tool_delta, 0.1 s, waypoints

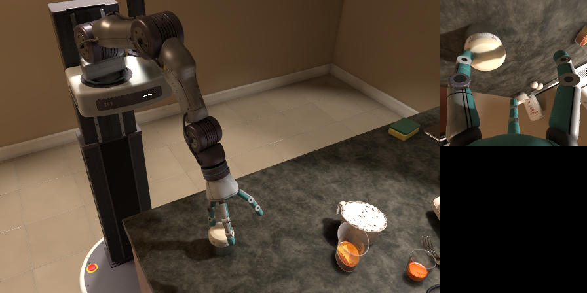R 36 688 610, 31 89 -34, 75 -45 -48, 119, tips 0 -68 124, 59 34 123, -59 34 123. Camera 1696, 0 60 80, 100 -1 0

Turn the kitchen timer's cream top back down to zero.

R517495507497500456500t500499500
